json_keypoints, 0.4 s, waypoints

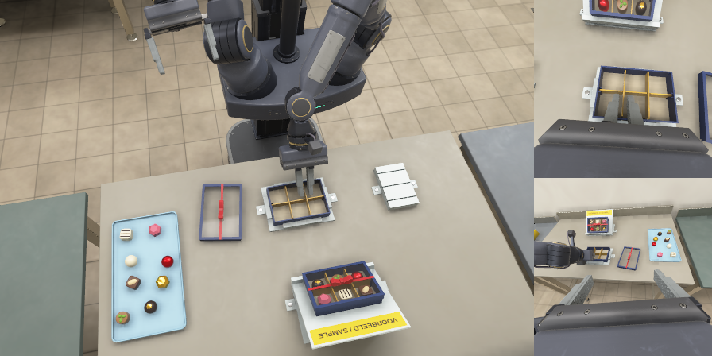R 232 -314 270, 81 11 -58, 12 -99 -3, 110. L 490 -89 35, 64 -2 -77, -4 -100 0, 14. Camera 827 -290 851, -43 12 -89, 22 97 3
{"right": {"points": [135.5, -327.5, 339.4, 224.8, -249.3, 271.9, 239.9, -378.4, 267.7]}, "left": {"points": [413.8, -85.8, 127.4, 489.8, -105.4, 35.1, 491.1, -71.7, 35.2]}}

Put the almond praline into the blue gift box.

{"right": {"points": [135.4, -327.3, 339.3, 224.7, -249.3, 271.8, 239.8, -378.3, 267.8]}, "left": {"points": [415.2, -82.5, 197.6, 491.2, -102.3, 105.3, 492.6, -68.6, 105.4]}}
